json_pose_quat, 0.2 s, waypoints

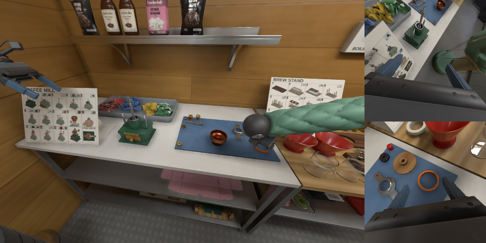R 646 -260 63, 48 -46 -75, -69 -72 0, 84. L 471 633 312, 19 -67 -72, -89 -42 15, 110. Camera 143 21 487, 80 18 -58, 22 -98 0
{"right": {"position": [0.646, -0.260, 0.063], "rotation": [0.134, 0.867, -0.348, 0.330], "gripper": 0.084}, "left": {"position": [0.471, 0.633, 0.312], "rotation": [0.257, 0.798, -0.474, 0.269], "gripper": 0.110}}

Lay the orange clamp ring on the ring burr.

{"right": {"position": [0.648, -0.273, 0.058], "rotation": [0.137, 0.864, -0.355, 0.329]}, "left": {"position": [0.470, 0.635, 0.312], "rotation": [0.254, 0.802, -0.470, 0.266]}}
